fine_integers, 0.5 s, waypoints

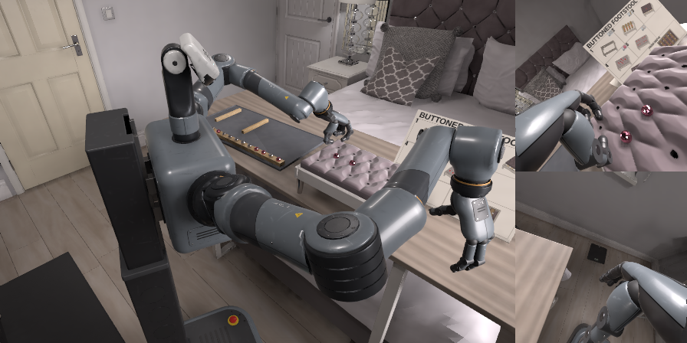R 514 -392 244, 2 45 -89, 0 -89 -45, 96, tips 17 -13 122, 29 102 125, 6 107 124, -18 107 121. L 590 147 181, 1 1 -100, -99 -12 -1, 15, tips 17 -24 108, 26 -68 109, 6 -44 75, -13 -40 67. Base. Camera -55 -713 767, 31 77 -56, 92 -38 -2
51378,-39247,24405,-26765,89,-197,9600,1733,-1307,12184,2864,10193,12479,560,10681,12441,-1798,10687,12071,59036,14744,18073,-23415,20747,-82,1494,1738,-2448,10796,2588,-6796,10920,560,-4389,7494,-1312,-4038,6664,0,0,0

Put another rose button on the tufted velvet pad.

51449,-39316,24332,-26771,98,-193,9600,1699,-1264,12175,2919,10515,12292,560,10684,12436,-1750,10694,12066,51141,32803,15772,-26960,16014,-27,1527,1682,-2457,10793,2538,-6773,10914,560,-4390,7505,-1333,-4061,6605,5,1,1
